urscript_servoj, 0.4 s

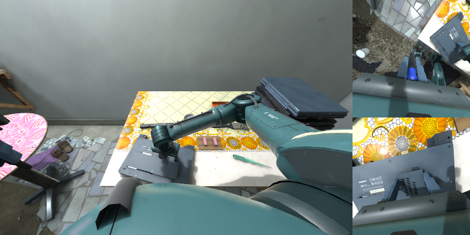R joints 68 28 -99 111 54 -87 123, 381 -90 44, 18 -13 -98, -57 -82 1, 63. L joints 92 67 -66 125 106 -111 61, 340 271 333, 0 0 -100, 0 -100 0, 17. Torso joints 382. Base. Head -20 45. Camera 106 -28 573, 66 -24 -71, -34 -94 0
servoj([1.1877, 0.4801, -1.7272, 1.9367, 0.9448, -1.5223, 2.1554]) # right
rq_move(109) # right
servoj([1.6083, 1.1638, -1.1494, 2.1827, 1.8522, -1.9302, 1.0717]) # left
rq_move(217) # left
set_torso([0.382])
set_base([0.000, 0.000, 0.0000])
set_head([-0.3506, 0.7842])

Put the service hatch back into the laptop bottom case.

servoj([1.1842, 0.4683, -1.7489, 1.9143, 0.9373, -1.5007, 2.1669]) # right
rq_move(122) # right
servoj([1.6078, 1.1626, -1.1500, 2.1803, 1.8513, -1.9304, 1.0703]) # left
rq_move(255) # left
set_base([0.000, 0.000, 0.0001])
